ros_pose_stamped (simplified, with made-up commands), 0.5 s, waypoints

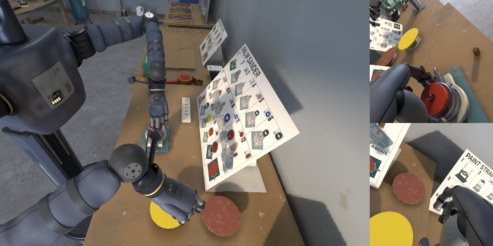R 601 -239 152, 0 0 -100, 100 0 0, 38, tips 15 11 114, 15 84 115, 6 43 74, -10 40 66, -21 39 59. L 419 105 82, 0 0 -100, -31 95 1, 66, tips 15 -6 124, 23 -87 125, 7 -88 125, -10 -40 66, -22 -40 58. Base. Camera 624 -430 656, -10 70 -70, 98 20 6
right_pose: {position: {x: 0.6015, y: -0.2387, z: 0.1524}, orientation: {x: -0.707, y: -0.707, z: 0.000, w: 0.002}}
right_gripper: {position: 0.0377}
right_thumb: {thumb_x: 0.0153, thumb_y: 0.0107, thumb_z: 0.1136}
right_index: {index_x: 0.0147, index_y: 0.0837, index_z: 0.1147}
right_middle: {middle_x: 0.0064, middle_y: 0.0432, middle_z: 0.0739}
right_ring: {ring_x: -0.0098, ring_y: 0.0404, ring_z: 0.0659}
right_little: {little_x: -0.0209, little_y: 0.0386, little_z: 0.0594}
left_pose: {position: {x: 0.4189, y: 0.1047, z: 0.0817}, orientation: {x: 0.156, y: -0.988, z: -0.003, w: 0.001}}
left_gripper: {position: 0.0665}
left_thumb: {thumb_x: 0.0152, thumb_y: -0.0060, thumb_z: 0.1244}
left_index: {index_x: 0.0234, index_y: -0.0874, index_z: 0.1255}
left_middle: {middle_x: 0.0066, middle_y: -0.0877, middle_z: 0.1252}
left_ring: {ring_x: -0.0100, ring_y: -0.0402, ring_z: 0.0657}
left_little: {little_x: -0.0219, little_y: -0.0397, little_z: 0.0584}
base: {forward: 0.0000, left: 0.0000, turn_left: 0.000}

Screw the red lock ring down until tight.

right_pose: {position: {x: 0.6018, y: -0.2387, z: 0.1525}, orientation: {x: -0.707, y: -0.707, z: 0.000, w: 0.001}}
right_gripper: {position: 0.0379}
right_index: {index_x: 0.0147, index_y: 0.0835, index_z: 0.1147}
right_middle: {middle_x: 0.0065, middle_y: 0.0437, middle_z: 0.0734}
right_ring: {ring_x: -0.0099, ring_y: 0.0402, ring_z: 0.0661}
right_little: {little_x: -0.0206, little_y: 0.0387, little_z: 0.0594}
left_pose: {position: {x: 0.4175, y: 0.1032, z: 0.0830}, orientation: {x: 0.487, y: -0.874, z: -0.003, w: -0.001}}
left_gripper: {position: 0.0667}
left_thumb: {thumb_x: 0.0151, thumb_y: -0.0062, thumb_z: 0.1245}
left_index: {index_x: 0.0234, index_y: -0.0872, index_z: 0.1255}
left_middle: {middle_x: 0.0066, middle_y: -0.0883, middle_z: 0.1251}
left_ring: {ring_x: -0.0101, ring_y: -0.0406, ring_z: 0.0662}
left_little: {little_x: -0.0214, little_y: -0.0387, little_z: 0.0597}
base: {forward: 0.0001, left: 0.0000, turn_left: 0.000}
